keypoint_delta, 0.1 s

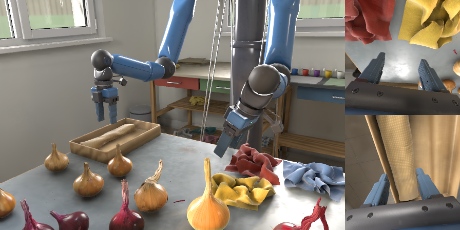R -263 362 1086, -1 100 -2, 83 0 -56, 57. L 142 357 784, -36 91 22, -63 -6 -77, 70. Base. Camera 452, -1 31 95, 100 3 0

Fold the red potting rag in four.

R519493523484498487491499482 L500500500 B500500500
